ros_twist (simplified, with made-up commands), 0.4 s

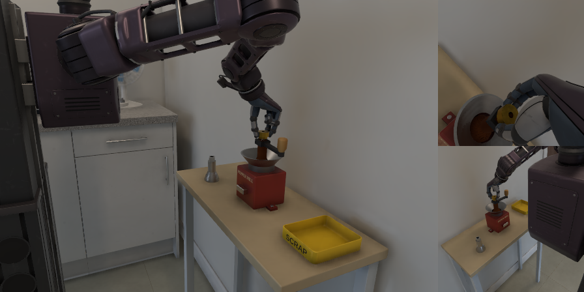R 477 -97 194, -1 0 -100, 99 14 -1, 25, tips 13 20 104, 20 57 105, 6 58 105, -8 34 51, -17 33 46. Base. Camera 42 -771 386, 40 87 -28, 91 -41 1

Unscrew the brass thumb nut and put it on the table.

twist: {linear: {x: 0.000, y: -0.001, z: 0.009}, angular: {x: 0.00, y: -0.02, z: 0.77}}
gripper: {position: 0.010}
thumb: {thumb_x: 0.000, thumb_y: 0.018, thumb_z: -0.007}
index: {index_x: -0.002, index_y: -0.009, index_z: -0.002}
middle: {middle_x: 0.000, middle_y: -0.008, middle_z: -0.003}
ring: {ring_x: 0.000, ring_y: 0.002, ring_z: -0.005}
little: {little_x: -0.002, little_y: 0.003, little_z: -0.007}
cmd_vel: {linear: {x: 0.000, y: 0.000}, angular: {z: 0.000}}
